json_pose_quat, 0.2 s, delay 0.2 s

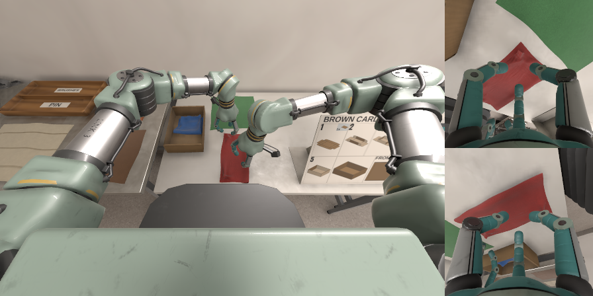R 392 -85 899, 3 14 -99, -50 86 10, 40, tips 0 -28 147, 24 14 146, -24 14 146. L 555 -29 880, 0 -7 -100, 94 -34 2, 44, tips 0 30 147, 26 -15 147, -26 -15 146. Base. Head 0 57. Camera 97 -1 1422, 54 0 -84, 0 -100 0
{"right": {"position": [0.392, -0.085, 0.899], "rotation": [0.032, -0.255, 0.964, 0.062], "gripper": 0.040, "thumb": [0.000, -0.028, 0.147], "index": [0.024, 0.014, 0.146], "middle": [-0.024, 0.014, 0.146]}, "left": {"position": [0.555, -0.029, 0.880], "rotation": [0.028, 0.818, 0.574, -0.020], "gripper": 0.044, "thumb": [0.000, 0.030, 0.147], "index": [0.026, -0.015, 0.147], "middle": [-0.026, -0.015, 0.146]}, "base": [0.000, 0.000, 0.000], "head": [-0.001, 0.994]}

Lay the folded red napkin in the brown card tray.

{"right": {"position": [0.391, -0.085, 0.899], "middle": [-0.024, 0.013, 0.147]}, "left": {"position": [0.562, -0.030, 0.852], "rotation": [0.010, 0.819, 0.574, -0.013], "gripper": 0.042, "thumb": [0.000, 0.029, 0.147], "index": [0.025, -0.015, 0.147], "middle": [-0.025, -0.015, 0.146]}}
